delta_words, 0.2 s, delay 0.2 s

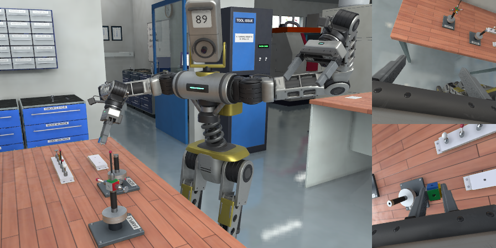R -326 341 1187, -26 89 -38, -44 24 86, 28. L 330 86 905, -62 74 -27, -46 -6 89, 110. Base. Camera 486, 0 23 97, 100 1 0

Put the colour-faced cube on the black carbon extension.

R right 32 up 36 near 56 tipaway 16 ccw 42 tipleft 11 close 5 L right 0 B500500500
